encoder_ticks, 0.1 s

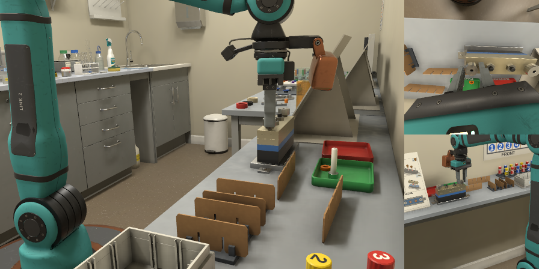R joints -33 -2 109 0 74 -5, 530 307 102, -1 0 -100, -61 79 0, 33. Camera 952 -253 244, -73 65 -24, 67 74 -4
1671,2020,3283,2048,2891,1996,33

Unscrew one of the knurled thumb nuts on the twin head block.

1671,2020,3283,2050,2891,2439,33
